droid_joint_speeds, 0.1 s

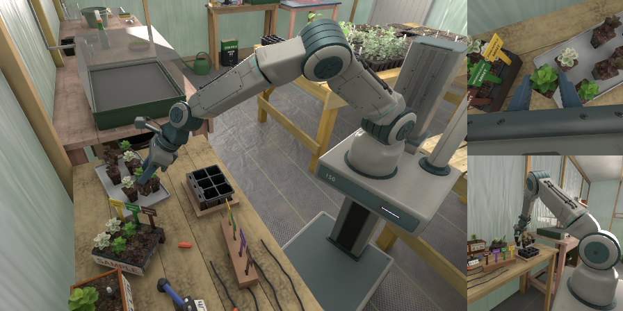R joints 15 47 -30 87 68 22 123, 661 -396 146, 55 -31 -78, -50 -87 -1, 36. Torso joints 533. Camera 861 200 682, -53 -57 -63, -74 67 1

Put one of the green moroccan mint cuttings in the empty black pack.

[0.48, -0.39, 0.49, 0.50, 0.43, 0.18, -1.43, 0.70, -0.006]
